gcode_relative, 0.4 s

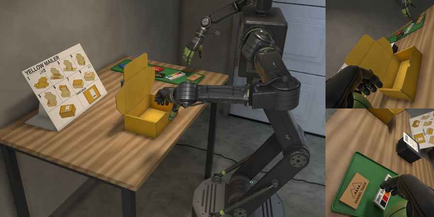R 328 -455 900, 2 -15 -99, 55 83 -11, 96, tips 15 -11 123, 21 105 124, 4 106 125, -12 106 122, -28 102 104. L 352 380 1008, 29 -24 -93, -39 86 -34, 60, tips 15 -9 125, 21 -84 125, 4 -84 125, -13 -85 122, -27 -87 109. Base. Camera 172 1537 1655, 15 -86 -48, -98 -18 1

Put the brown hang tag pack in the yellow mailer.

T1 G91 G1 X-17.1 Y16.2 Z5.2 A5.9 B1.6 C3.9 S95.9
T2 G91 G1 X0.0 Y0.0 Z0.0 A0.0 B0.0 C0.0 S60.1
